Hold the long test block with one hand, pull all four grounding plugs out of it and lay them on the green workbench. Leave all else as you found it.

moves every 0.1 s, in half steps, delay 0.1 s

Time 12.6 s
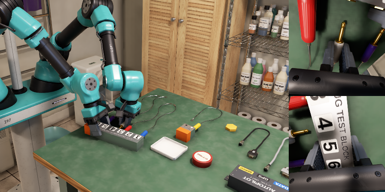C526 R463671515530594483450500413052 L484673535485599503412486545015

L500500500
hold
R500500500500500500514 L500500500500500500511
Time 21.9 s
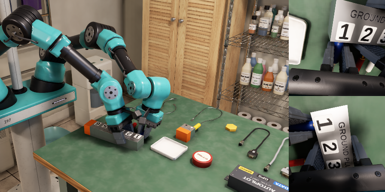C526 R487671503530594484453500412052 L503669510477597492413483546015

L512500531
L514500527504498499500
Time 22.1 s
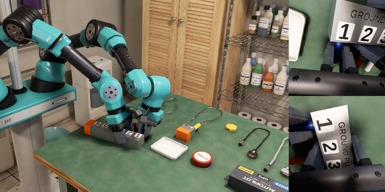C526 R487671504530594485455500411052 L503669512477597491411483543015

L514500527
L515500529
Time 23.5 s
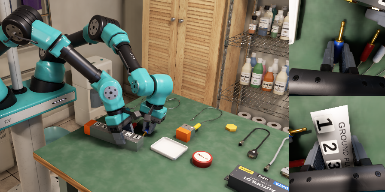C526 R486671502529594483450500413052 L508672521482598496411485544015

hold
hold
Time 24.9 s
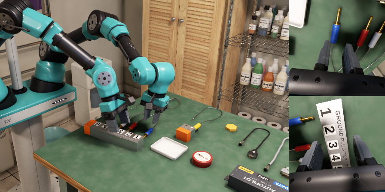C526 R480656503530594483450500414067 L510658524484599498412486545032

R455434495 L501434543
R462446495 L499446537501500502515
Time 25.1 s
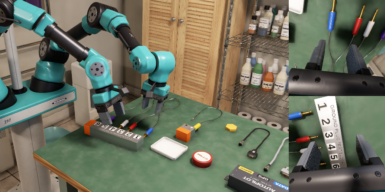C526 R475648503530594483450500413072 L510649529484599498412487545050

R473462497 L499460527
R484478499 L501480516
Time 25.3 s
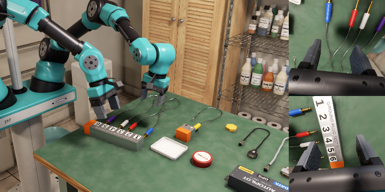C526 R471642502530594483450500413072 L510644533483599498412486545060

L502492506
R499498498
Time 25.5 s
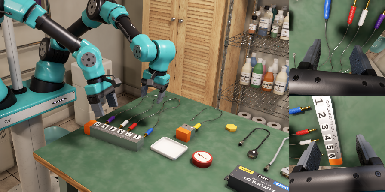C526 R470641502530594483450500413072 L510642534483599498412486545060

L500500500
R500500500
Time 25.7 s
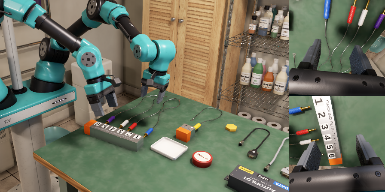C526 R470641502530594483450500413072 L510642534483599498412486545060

hold
hold
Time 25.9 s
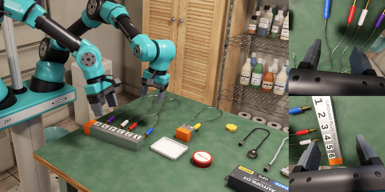C526 R470641502530594483450500413072 L510642534483599499412486545060

hold
hold
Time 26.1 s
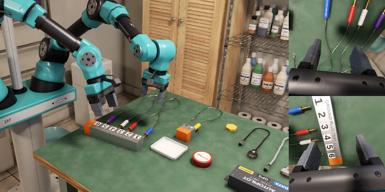C526 R470641502530594483450500413072 L510642534483599499412486545060

hold
hold
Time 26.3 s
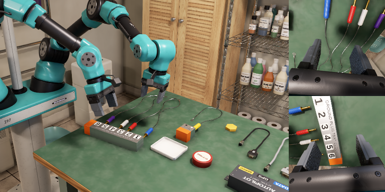C526 R470641502530594483450500413072 L510642534483599499412486545060

done
